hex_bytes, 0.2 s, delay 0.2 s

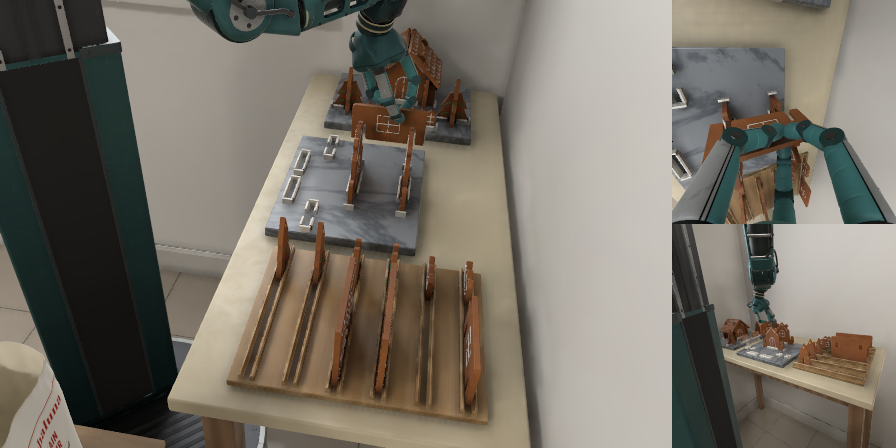R 135 515 977, 39 91 -15, 68 -40 -61, 4, tips 0 -8 150, 7 4 149, -13 7 152. Base. Camera 658, 3 62 78, 100 -5 0

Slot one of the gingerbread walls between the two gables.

800800800800800800FFF800800800800800800800800800800800800
